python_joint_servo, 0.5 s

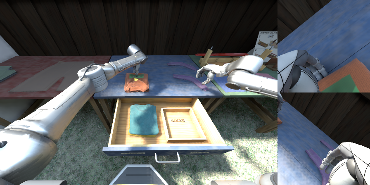R joints 37 90 -43 120 54 -42 48, 641 -422 918, 21 4 -98, 96 17 21, 44, tips 14 21 134, 24 80 135, 6 81 135, -11 81 131. L joints 81 15 -67 46 60 -70 49, 840 15 830, -19 0 -98, -98 0 19, 48, tips 13 -19 134, 25 -82 135, 7 -83 135, -11 -83 132. Torso joints 601. Base. Head 0 45. Camera 137 -2 1302, 70 0 -71, 0 -100 0
right.servo_j([0.646, 1.567, -0.750, 2.087, 0.948, -0.732, 0.833])
right.gripper.move(0.044)
right.move_thumb(0.014, 0.021, 0.134)
right.move_index(0.024, 0.080, 0.135)
right.move_middle(0.006, 0.081, 0.135)
right.move_ring(-0.011, 0.081, 0.131)
left.servo_j([1.419, 0.254, -1.163, 0.799, 1.039, -1.226, 0.859])
left.gripper.move(0.048)
left.move_thumb(0.013, -0.019, 0.134)
left.move_index(0.025, -0.082, 0.135)
left.move_middle(0.007, -0.083, 0.135)
left.move_ring(-0.011, -0.083, 0.132)
torso.move(0.601)
base.move(0.000, 0.000, 0.000)
head.move(0.002, 0.786)

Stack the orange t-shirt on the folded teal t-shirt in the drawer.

right.servo_j([0.647, 1.567, -0.751, 2.086, 0.949, -0.732, 0.832])
right.gripper.move(0.043)
left.servo_j([1.407, 0.245, -1.167, 0.786, 1.032, -1.211, 0.858])
left.gripper.move(0.047)
left.move_thumb(0.013, -0.020, 0.134)
head.move(-0.001, 0.784)
